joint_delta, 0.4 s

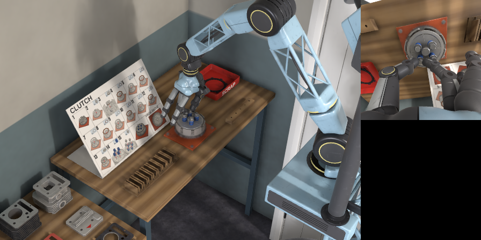R joints -18 29 -20 110 15 43 -90, 669 16 112, 0 1 -100, 20 98 1, 7, tips 0 -17 175, 30 111 167, 0 13 177, -30 112 167. Torso joints 487. Base. Camera -359 1367 1486, 48 -60 -65, -78 -63 1

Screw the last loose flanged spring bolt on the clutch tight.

R406523381501582515900493t500513495i500495504m500484493r500494504 B500500500
